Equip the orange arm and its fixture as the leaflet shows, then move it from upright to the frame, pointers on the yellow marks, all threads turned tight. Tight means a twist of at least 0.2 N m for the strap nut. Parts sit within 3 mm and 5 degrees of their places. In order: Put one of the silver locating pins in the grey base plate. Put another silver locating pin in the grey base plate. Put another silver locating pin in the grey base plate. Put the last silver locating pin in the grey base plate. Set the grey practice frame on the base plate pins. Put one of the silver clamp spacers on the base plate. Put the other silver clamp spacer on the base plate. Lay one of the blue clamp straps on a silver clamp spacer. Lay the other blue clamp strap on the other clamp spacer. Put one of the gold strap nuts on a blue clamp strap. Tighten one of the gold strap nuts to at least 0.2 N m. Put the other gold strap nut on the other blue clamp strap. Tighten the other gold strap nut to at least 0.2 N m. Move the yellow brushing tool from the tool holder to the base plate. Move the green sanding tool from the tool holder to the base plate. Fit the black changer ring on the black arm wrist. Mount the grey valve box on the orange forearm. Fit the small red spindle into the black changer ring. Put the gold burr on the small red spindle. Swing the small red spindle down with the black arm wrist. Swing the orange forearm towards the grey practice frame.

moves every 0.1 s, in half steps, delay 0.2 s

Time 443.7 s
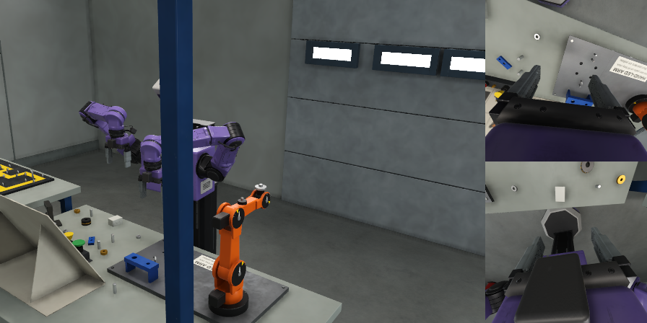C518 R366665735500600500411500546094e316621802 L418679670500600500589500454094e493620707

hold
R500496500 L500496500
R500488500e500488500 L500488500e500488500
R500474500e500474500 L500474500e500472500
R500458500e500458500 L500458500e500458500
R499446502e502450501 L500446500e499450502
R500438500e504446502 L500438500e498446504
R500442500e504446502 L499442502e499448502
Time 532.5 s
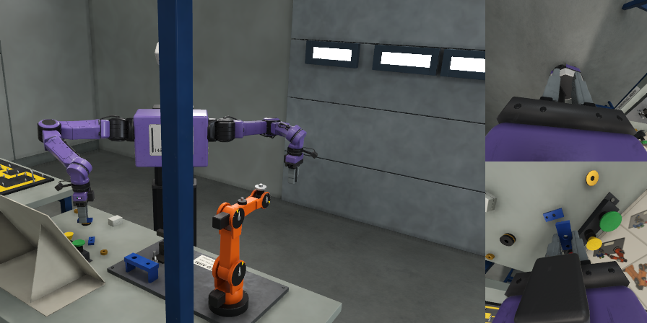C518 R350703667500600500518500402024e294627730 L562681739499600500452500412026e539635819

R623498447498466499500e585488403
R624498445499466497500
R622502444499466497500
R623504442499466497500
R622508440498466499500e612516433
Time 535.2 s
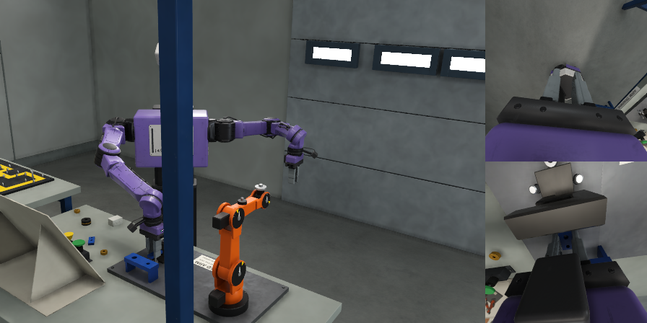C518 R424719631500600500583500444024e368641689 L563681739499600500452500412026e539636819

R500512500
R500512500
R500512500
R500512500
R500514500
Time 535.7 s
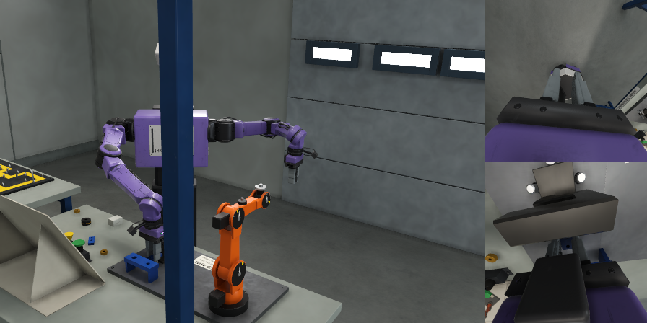C518 R424722631500600500583500445024e369642689 L563681739499600500452500412026e539636819

R500514500
hold
R500504500
hold
hold
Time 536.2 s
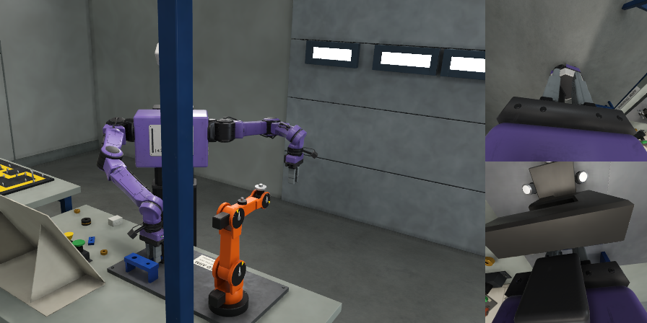C518 R424724631500600500583500445024e370644690 L563681739499600500452500412026e539636819

R500502500500500500514
hold
hold
hold
R497486501
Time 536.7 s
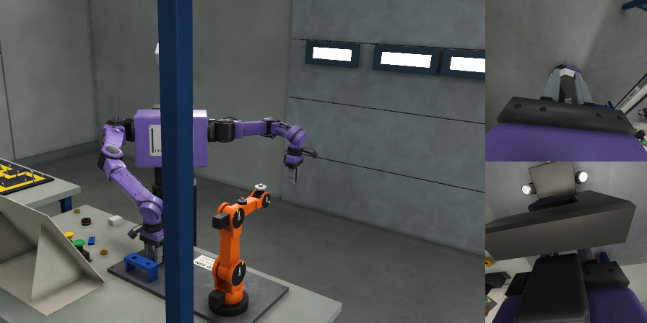C518 R424725631500600500583500445038e370644690 L563681739499600500452500412026e539636819

R492458503e475482492
R475436514500498500500
R442438537500492500500
R409456558500484500500
R389474571502474501500
R383486575502466501508e359476529
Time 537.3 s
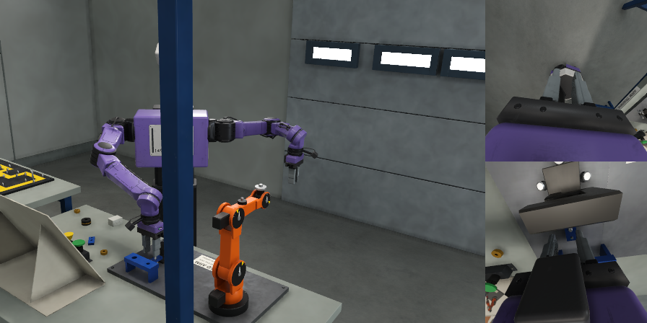C518 R418715634500600499585500447038e354636688 L563681739499600500452500412026e539636819

R383494575504462502500e364488542
R383500575504460502500e370496553
R383506575502462501500e380500561
R382508577502462501500e387504570
R382512577502462501500
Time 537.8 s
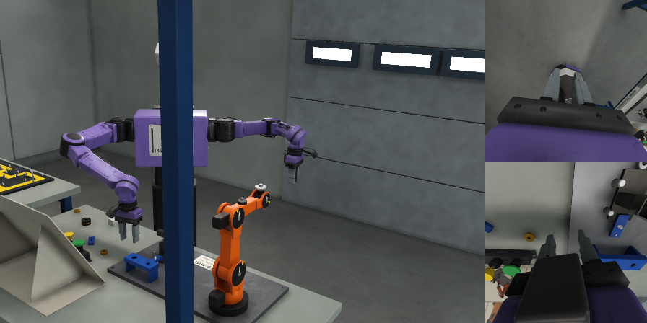C518 R393712650500600499596500471046e324632698 L563681739499600500452499412026e539636819

R383514575502460501500
R383520575502460501500
R385524574502462501500
R390532574502462501500
R403540564502464501500
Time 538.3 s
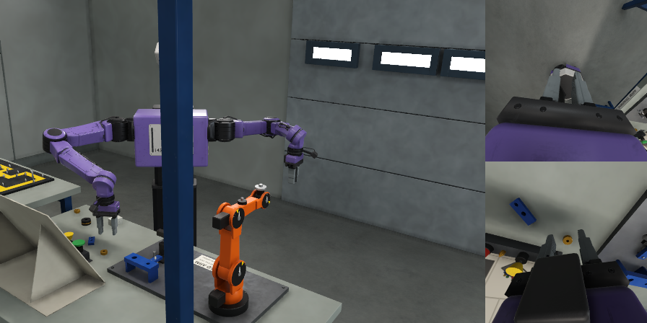C518 R367715667501600499600499501046e301633718 L562681739499600500452500412026e539635819

R429550547502470501500
R456546527501478503500
R482530512
R494512504
hold
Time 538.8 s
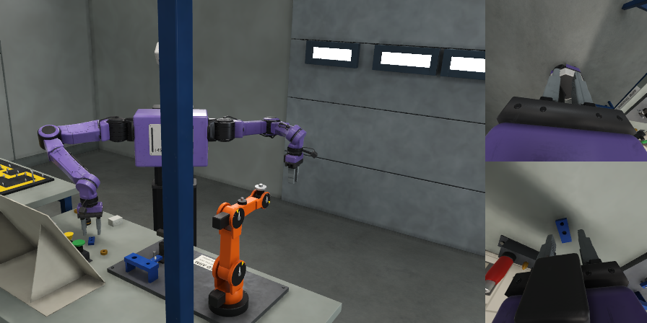C518 R349724678500600500597500524046e294635731 L562681739499600500452500412026e539635819

hold
hold
hold
hold
R501512498501500498500
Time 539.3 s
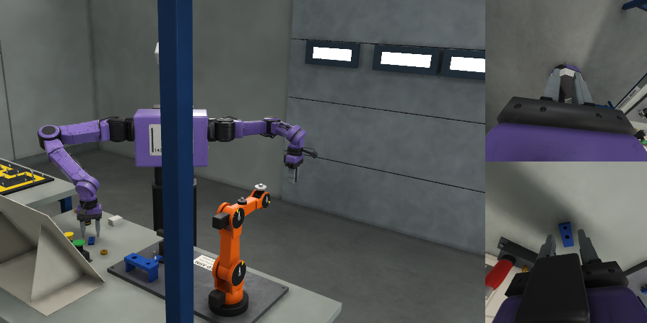C518 R349725678500600500597500524046e294635731 L562681739499600500452500412026e539635819

R500526500
R498532499
R498528499e505514493
R499518497
hold
hold
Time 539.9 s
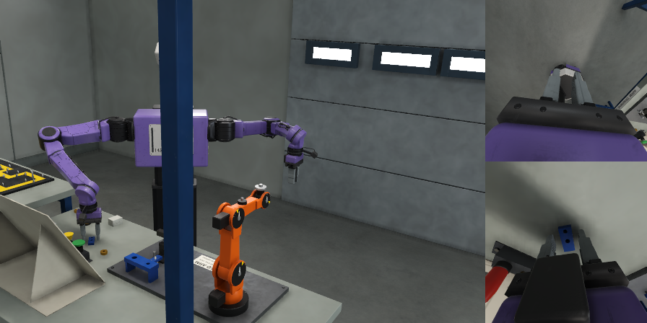C518 R349730678500600500597500524046e295637729 L562681739499600500452500412026e539636819

hold
R500500500500500500460
R500500500500500500460
R500500500500500500460
hold
R500486504
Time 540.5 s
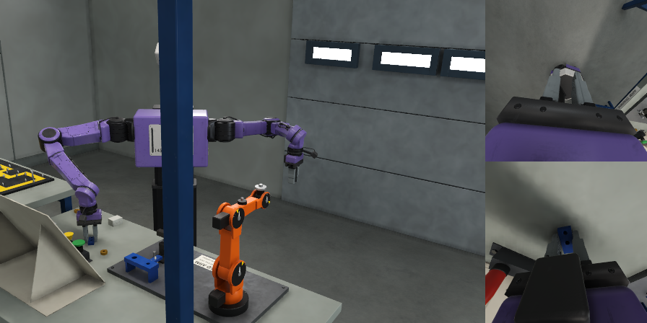C518 R349731678500600500597500524024e295637729 L562681739499600500452500412026e539636819

R501460507
R512432522500502500500
R527412544500508500500
R554414557502514501500
R583428556502522501500
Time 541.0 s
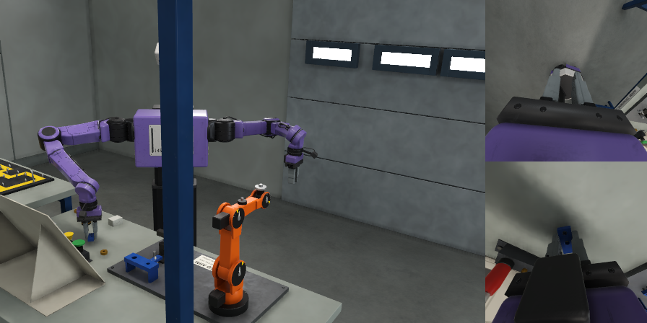C518 R350723680501600500597500524024e292635734 L562681739499600500452500412026e539636819

R608448538502526501500
R623466516502530501500e548490403
R630478495500530500500e567490385
R631486480501530498500e585496383
R630490469501530498500
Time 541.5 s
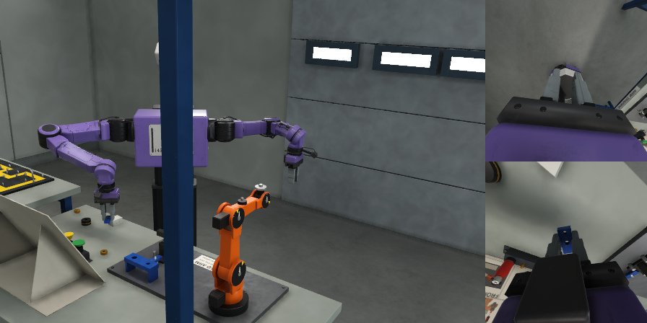C518 R371710689500600500600500505024e299632720 L562681739499600500452500412026e539635819

R626494461501530498500
R626498452498530499500
R623502447498530499500e614500423
R621504442498530499500e617506436
R618506438499530497500e616510450
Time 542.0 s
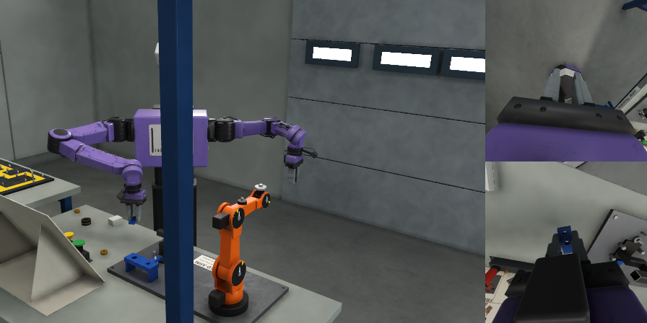C518 R399708681499600501598501482024e324630697 L562681739499600500452500412026e539635819

R616508433499530497500e618510460
R614512432499530497500e621514469
R611516429498530499500e623520479
R609520428496528498500e619526490
R590530438496526498500
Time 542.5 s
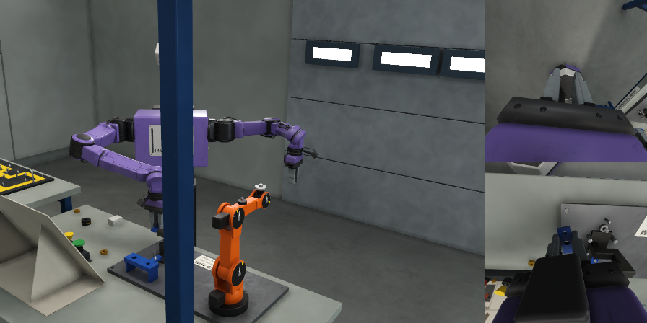C518 R423710669500600501592501462024e346632689 L562681739499600500452500412026e539636819

R561540456496522498500
R532538474498516499500
R512524487
hold
hold
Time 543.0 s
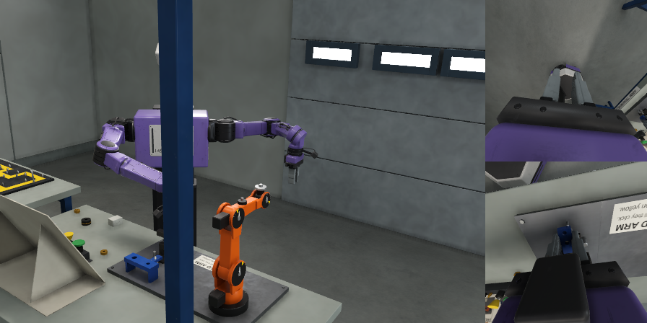C518 R442717657500600501583501445024e368639689 L563681739499600500452500412026e539636819

hold
hold
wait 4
R498502499
R498504499498500499500
R498508499
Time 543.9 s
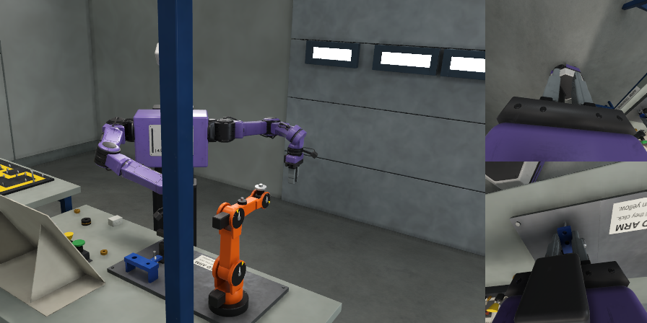C518 R442718656500600500583500444024e368639689 L563681739499600500452500412026e539636819

R498512499
R498514499
R500514500
R500512500
R500512500
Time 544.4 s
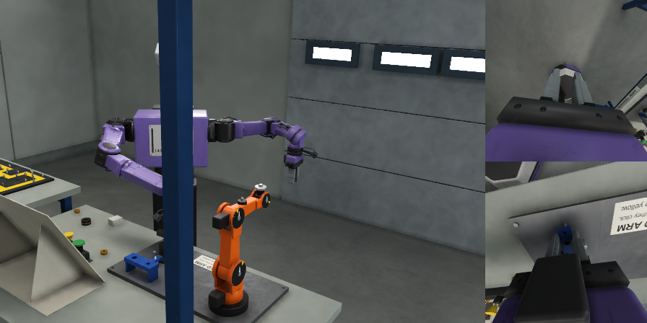C518 R442720656500600499583499444024e368640689 L562681739499600500452500412026e539636819

R500512500
R500514500
R500512500
R499508502
hold
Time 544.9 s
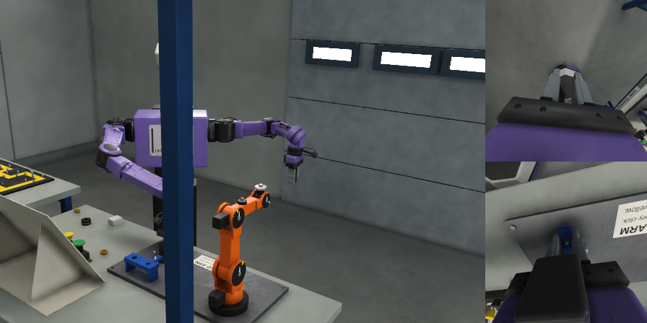C518 R442724656500600500583500444024e369642689 L562681739499600500452500412026e539636819

hold
R498500499
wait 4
R498502499
hold
hold
R498502499500500500514
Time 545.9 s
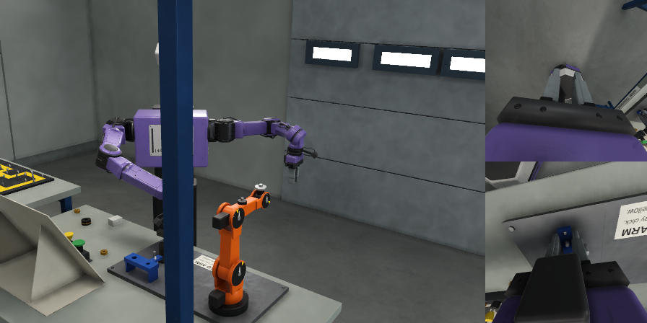C518 R442724656500600499583499444024e369642689 L563681739499600500452499412026e539636819

hold
hold
hold
R500488500
R499462502e488484497
R488436508e473468493
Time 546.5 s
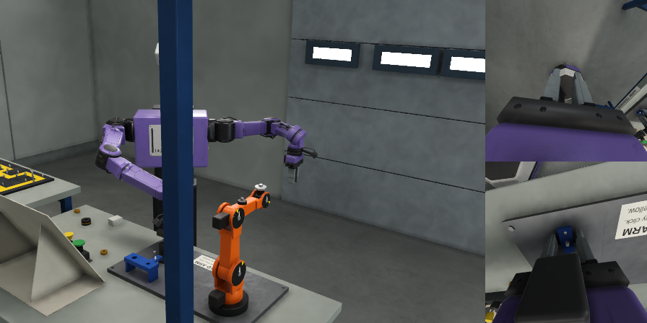C518 R441725656500600500583499444038e369642689 L562681739499600500452500412026e539636819

R462422525e438452492
R432428544e409446495
R408444555e392454501
R396462559502500501508e387462512
R388476556e381472522
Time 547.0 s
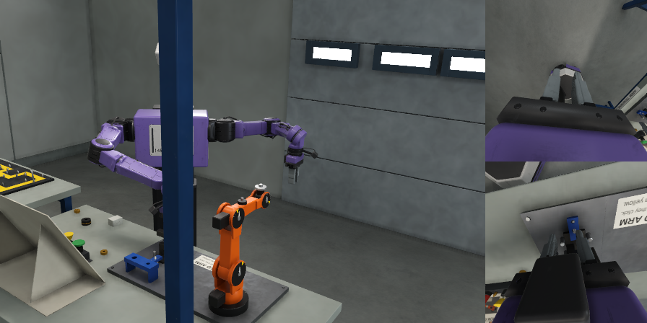C518 R434711661501600499583499444038e354632688 L563681739499600500452500412026e539635819

R384484552e386478531
R379494543e384488541
R376500533e389496550
R375506520e392502557
R374514507e401506563
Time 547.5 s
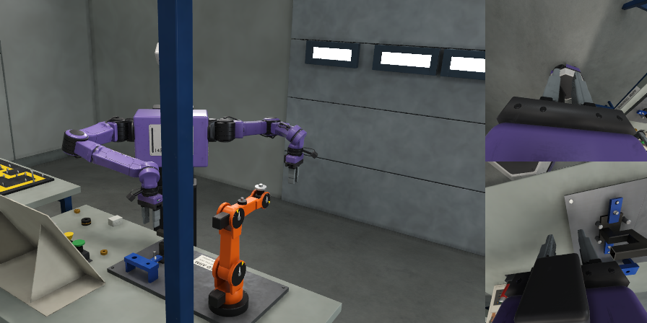C518 R409706672501600499583498444046e328628696 L563681739499600500452499412026e539636819

R378522487e411512563
R384530466e430518555
R398538443
R414546426
R434552413
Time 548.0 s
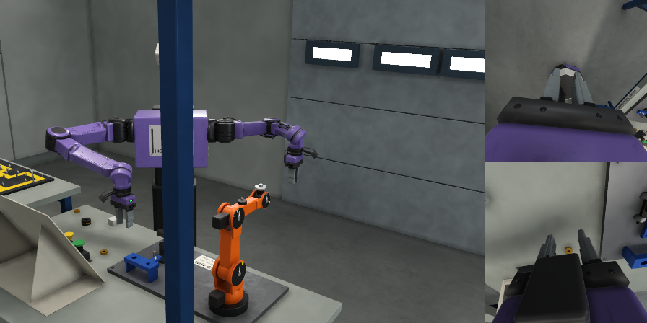C518 R382710670501600499583499444046e309631708 L562681739499600500452499412026e539636819

R455552415
R475552436
R488544461
R496528483
hold
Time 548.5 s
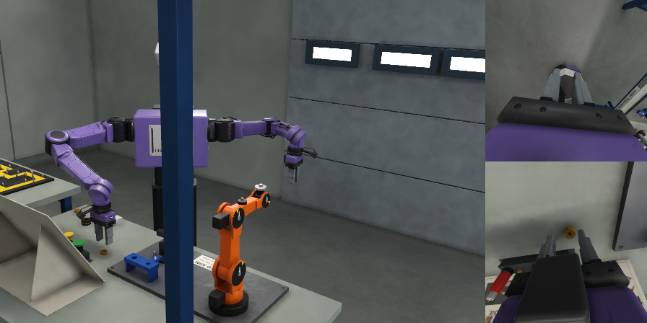C518 R370721654500600500583500444046e312635706 L562681739499600500452500412026e539636819

hold
hold
hold
hold
hold
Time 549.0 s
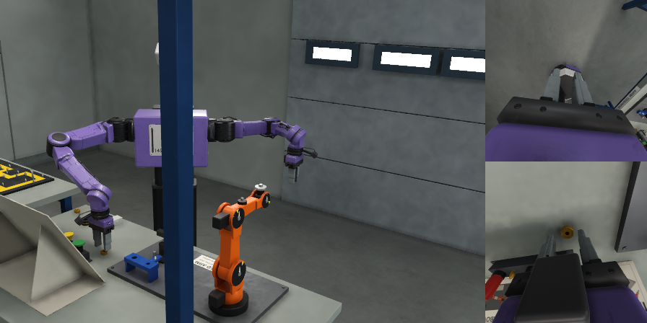C518 R370724652500600500583499444046e313636705 L562681739499600500452500412026e539636819

hold
hold
R502500501
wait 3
R502514501e503512499
R502528501e505520498
R502536501502500501500
R502530501
R502518501
R502508501500500500460
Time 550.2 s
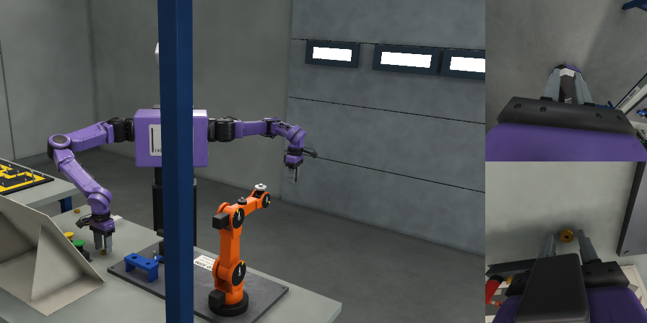C518 R370728652500600500583500444046e314639704 L562681739499600500452500412026e539635819

R500502500498500499460
R500500500500500500460
hold
R501496498
R508476497
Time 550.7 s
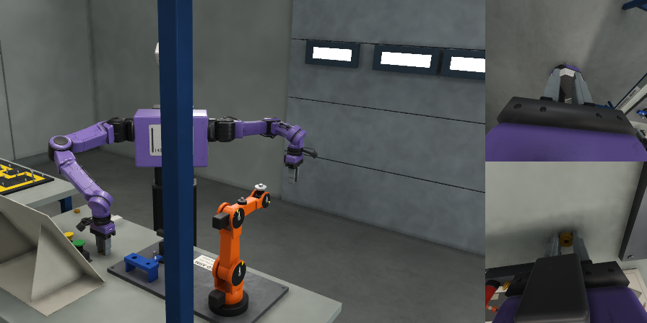C518 R370730653500600500583500444027e315639704 L562681739499600500452500412026e539635819

R521454491498498499500
R551438482498486499500
R579436472500468500500
R604444463502444501500e571492453
R613452458500426500500e585502451
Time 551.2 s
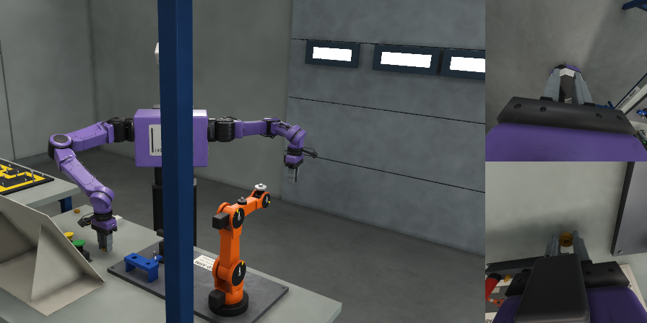C518 R376722650500600500586499448027e319635701 L562681739499600500452500412026e539635819

R617462457500414500500e594510454
R617466457498412499500e598508460
R619474458498410499500e609514465
R617482457498412499500e618518471
R617496457498410499500e624524482
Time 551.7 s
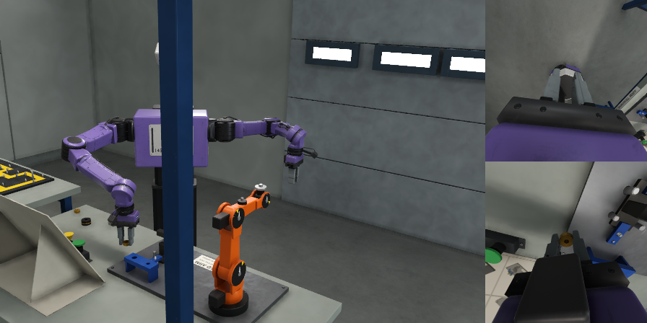C518 R398713642500600501600500499027e335636692 L562681739499600500452500412026e539635819

R610510459498414499500e629530492
R581528471498426499500e600534504
R545542484498444499500
R516536493498468499500
R502520496
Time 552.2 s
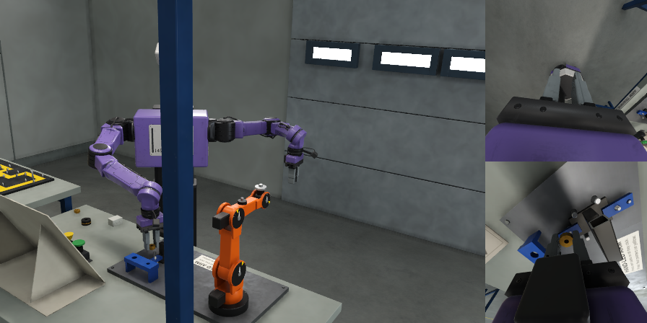C518 R424714633499600501576500565027e365643689 L563681739499600500452500412026e539635819

hold
hold
hold
hold
hold
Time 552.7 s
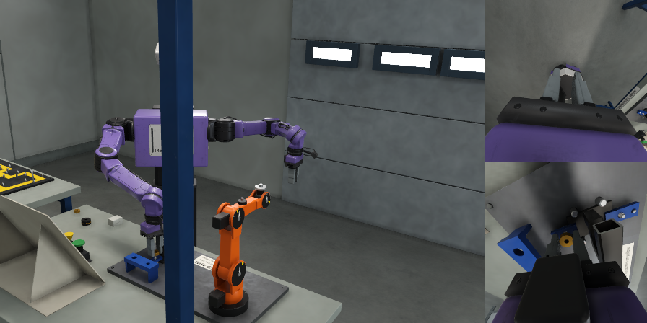C518 R425717632500600500569500572027e367645689 L562681739499600500452500412026e539635819

R498500499
R498504499
R498508499
R498510499
R498512499
R498512499
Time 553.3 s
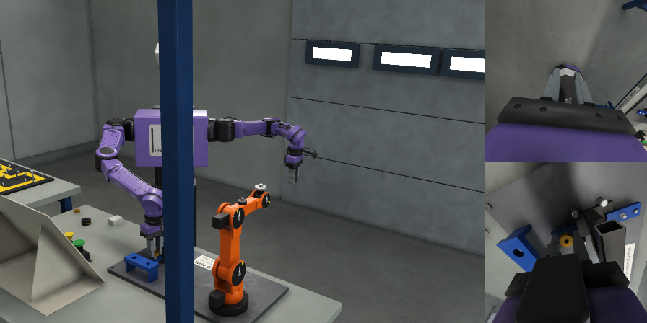C518 R425718632500600500570500572027e367645690 L563681739499600500452500412026e539635819

R499510502
R500500500
hold
hold
hold
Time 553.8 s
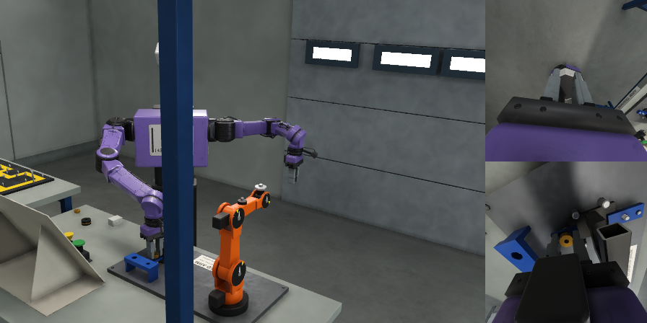C518 R425720632500600500570500572027e367646690 L563681739499600500452500412026e539635819

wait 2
R500500500500508500500
R500500500500548500500
R500500500500592500500
R500500500500626500500e501490498
R500500500500634500500
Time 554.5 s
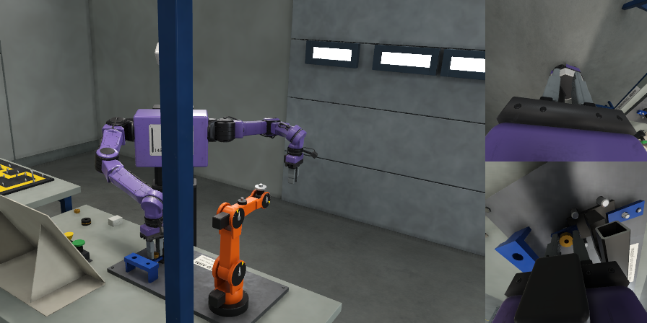C518 R425720632500600500580500560027e368645690 L562681739499600500452500412026e539635819

R500500500498638499500
R500500500498638499500e502488496
R500498500500638500500
R500498500500636500500
R500498500500636500500e505488498
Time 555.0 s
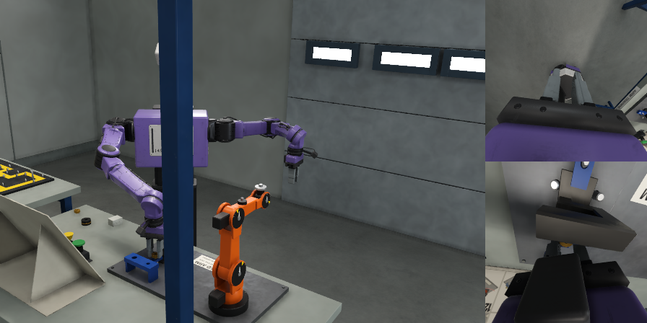C518 R425720632500600500592500460027e368642689 L563681739499600500452500412026e539635819

R500498500500638500500
R500498500500638500500
R498498499500638500500e507486499
R498498499500638500500
R498498499500638500500
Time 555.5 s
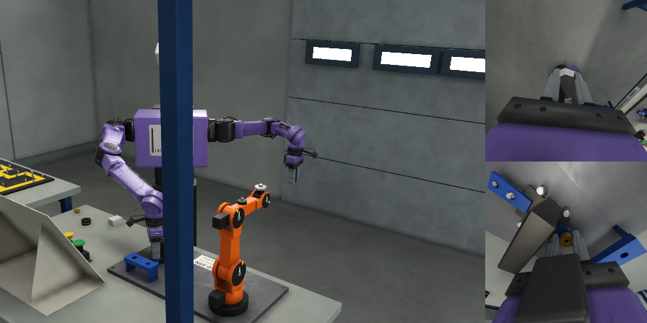C518 R426720632500600500509500400027e369638689 L563681739499600500452500412026e539636819

R498498499500638500500e509486499
R498498499500638500500
R498498499500638500500
R498498499500638500500e511484500
R497498501500636500500
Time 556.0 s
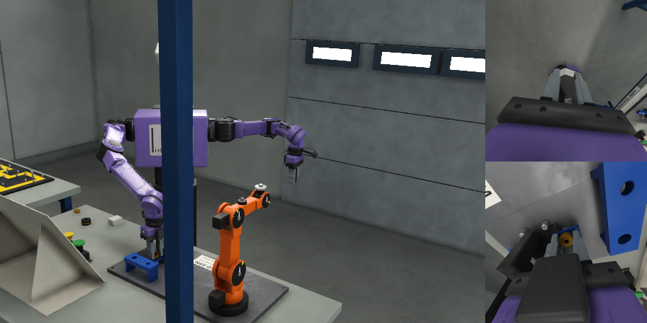C518 R426720632500600500416500445027e371635689 L563681739499600500452500412026e539635819

R497498501500636500500
R497498501500636500500e511482500
R497498501500638500500
R497498501500638500500e511488500
R497498501500638500500
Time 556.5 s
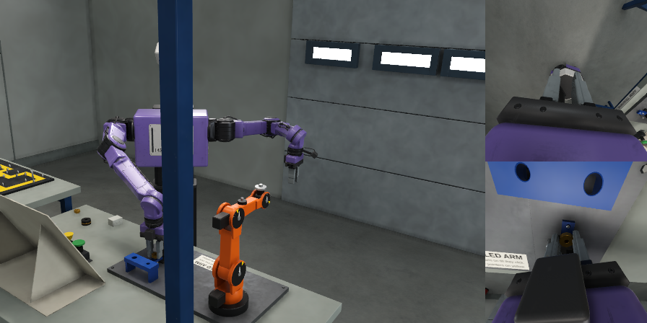C518 R425720632500600500412500547027e374631689 L563681739499600500452500412026e539636819

R497498501500638500500
R497498501500630500500e512484503
R499498502500590500500
R498496499500544500500
hold
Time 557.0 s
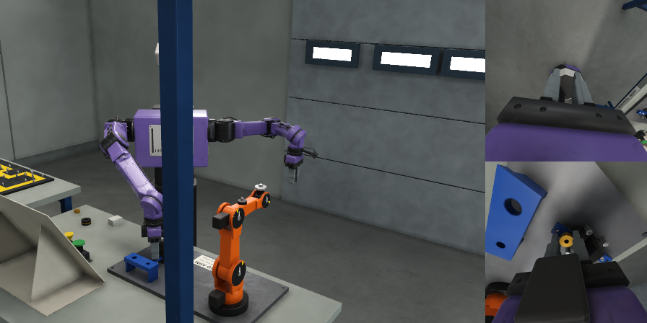C518 R425720632500600500496500600027e376628690 L563681739499600500452500412026e539635819

hold
hold
R500498500500452500510
R502498501500402500509
R502498501500364500500e489516495
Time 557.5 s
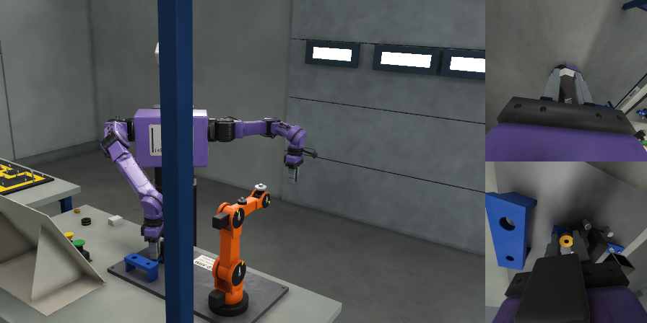C518 R425720632500600500507500600027e376628690 L563681739499600500452500412026e539635819

R499500502500358500500
R500502500500358500500e483520495
R500500500500358500500
R500500500500358500500
R499500502500358500500e486518498
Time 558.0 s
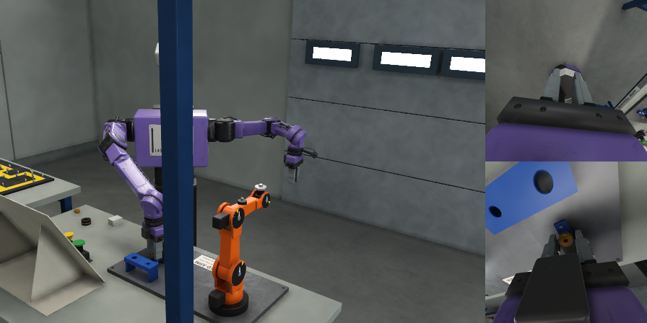C518 R425720632500600500425500566036e374631689 L562681739499600500452499412026e539636819

R499500502500360500500
R500500500500360500500
R500500500500358500500e492520499
R500500500499358502500
R500500500500358500500
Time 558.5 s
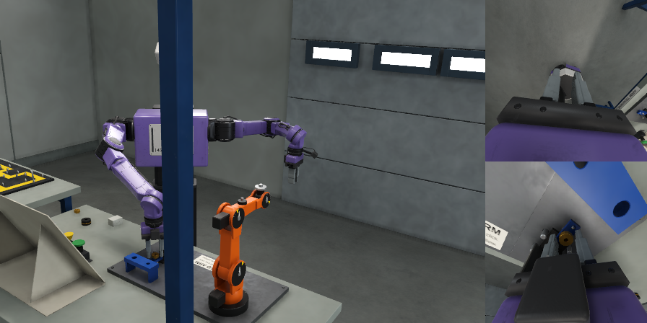C518 R425720632500600500407500463036e371634689 L563681739499600500452500412026e539635819

R500500500500358500500e493516501
R500502500500358500500
R500500500500358500500e493520501
R500500500500358500500
R500500500500358500500
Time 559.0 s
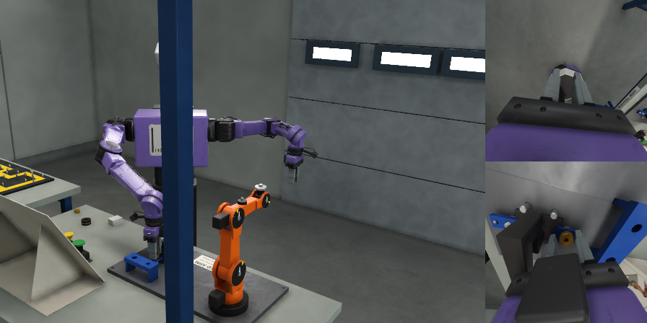C518 R425720632500600500503500400036e369639689 L563681739499600500452500412026e539635819

R500500500500358500500e495516502
R499500502500360500500
R500500500500360500500
R500500500500358500500e497514503
R500500500501358498500
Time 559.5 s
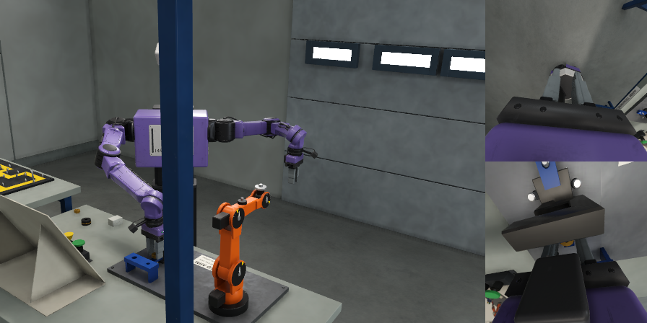C518 R425720632500600500586500448036e368642689 L563681739499600500452499412026e539636819

R500500500501358498500
R500500500500358500500e496516505
R500500500498366499500
R500500500500408500500
R498500499500464500480
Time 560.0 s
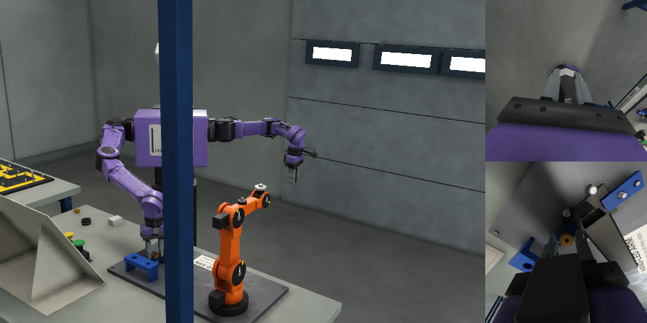C518 R425720632500600501584500554036e368645690 L563681739499600500452500412026e539636819

R500500500500538500500
R500500500500594500500
R500500500500630500500e501490498
R500500500500640500500
R500500500500642500500
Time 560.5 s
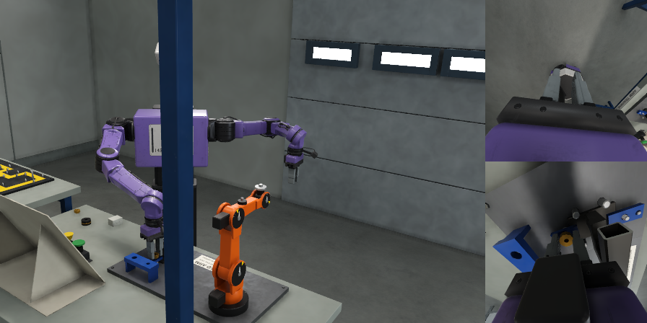C518 R425720632500600500582500558027e368644690 L563681739499600500452500412026e539635819

R500500500500642500500e503488497
R500500500500642500500
R500500500500642500500e500488500
R498500499499642502500
R498498499499642502500e502486501
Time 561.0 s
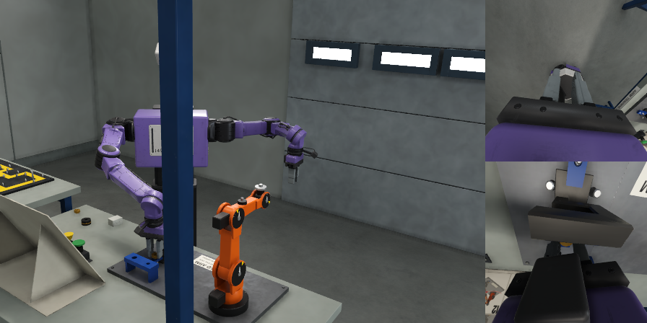C518 R425720632501600500588500453027e368642689 L563681739499600500452500412026e539636819

R498498499500642500500
R498498499500642500500
R498498499500642500500e507484499
R498498499500642500500
R497498501500642500500e505488498
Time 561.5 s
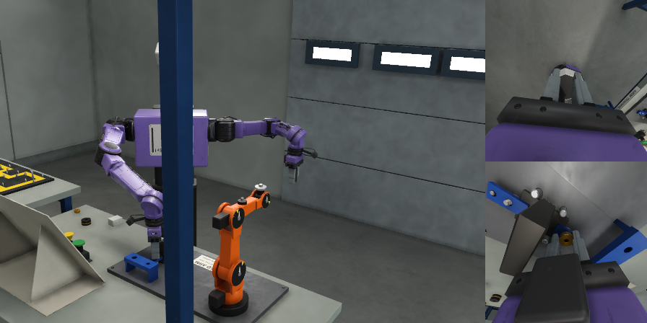C518 R425720632500600500497500400027e369638689 L563681739499600500452500412026e539635819

R497498501500642500500
R497498501500642500500
R497498501502642501500e513484501
R499498502502642501500
R499498502500642500500
